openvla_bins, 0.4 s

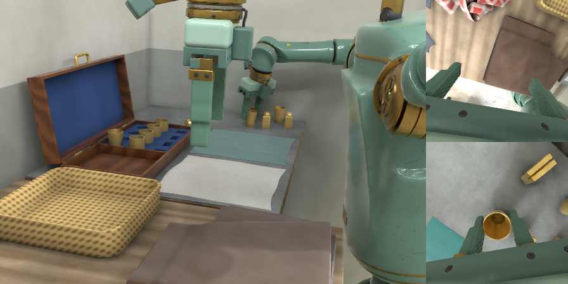R 117 -88 1568, -20 86 47, 79 -14 59, 39. L -5 -24 593, -5 95 29, 14 -28 95, 110. Base. Camera 411, 5 -95 -29

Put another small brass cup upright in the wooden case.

128 117 125 128 128 128 84 128 128 128 128 128 128 255 128 128 128
